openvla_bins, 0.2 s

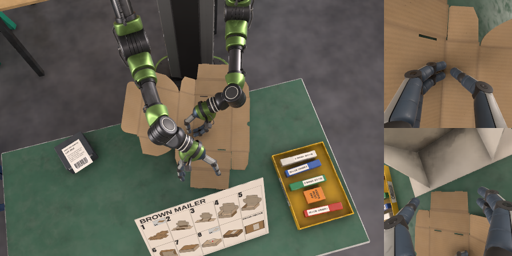R 28 163 1307, 24 73 64, -97 12 23, 112, tips 0 -65 146, 12 64 147, -12 64 147. L 4 13 1482, -40 65 65, -91 -22 -34, 7, tips 0 13 145, 12 -12 147, -12 -12 147. Base. Camera 2210, -4 -37 -93

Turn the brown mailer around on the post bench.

117 94 134 138 127 139 191 128 137 128 128 119 128 128 119 128 132 127 119 128 128 128 22 128 128 128 128 128 128 128 128 128 128 128 128
